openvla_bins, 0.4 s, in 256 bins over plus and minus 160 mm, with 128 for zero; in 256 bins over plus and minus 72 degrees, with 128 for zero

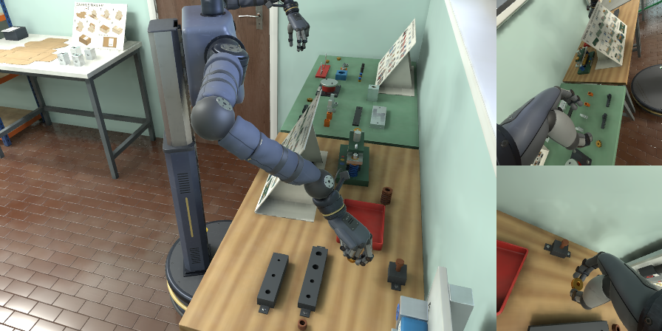R 271 233 1049, 4 83 56, 78 32 -53, 21, tips 15 29 124, 24 64 125, 6 66 125, -10 43 56, -22 42 51. L 209 -526 1783, 4 83 56, -45 -49 75, 57, tips 15 -11 124, 24 -82 125, 6 -83 126, -10 -40 66, -21 -40 59. Base. Camera 1672, -4 -83 -56

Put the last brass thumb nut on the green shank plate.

140 82 166 127 106 113 16 128 128 128 128 128 128 128 128 128 128 128 128 128 128 128 128 128 128 128 128 128 150 128 128 128 128 128 128 128 128 128 128 128 128 128 128 128 128 128 128
